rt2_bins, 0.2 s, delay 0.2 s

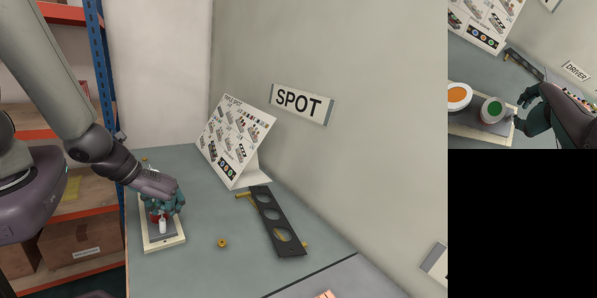R 371 -59 101, 5 4 -100, 98 -17 5, 25, tips 15 26 124, 24 67 125, 6 66 125, -10 42 59, -22 41 54. Base. Camera 320 -479 472, 40 81 -43, 91 -40 7

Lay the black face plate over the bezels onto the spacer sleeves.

0 163 125 124 126 129 125 33 128 120 128 128 136 128 128 136 128 128 128 129 129 128 129 128 128 128
